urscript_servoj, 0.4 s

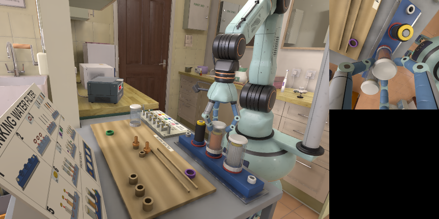R joints -15 -13 131 -2 53 -162, 267 74 148, -2 1 -100, -100 3 2, 48, tips 0 -31 146, 28 17 146, -28 17 146. Torso joints 221. Base. Camera 719 475 382, -49 -82 -31, -87 50 6
servoj([-0.2601, -0.2207, 2.2793, -0.0400, 0.9298, -2.8311])
rq_move(169)
set_thumb([0.000, -0.031, 0.146])
set_index([0.028, 0.017, 0.146])
set_middle([-0.028, 0.017, 0.146])
set_torso([0.221])
set_base([0.000, 0.000, 0.0000])

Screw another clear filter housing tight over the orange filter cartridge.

servoj([-0.2590, -0.2085, 2.2913, -0.0406, 0.9056, -2.8309])
rq_move(196)
set_thumb([0.000, -0.009, 0.137])
set_index([-0.003, 0.000, 0.130])
set_middle([0.003, 0.002, 0.130])
set_base([0.000, 0.000, -0.0001])
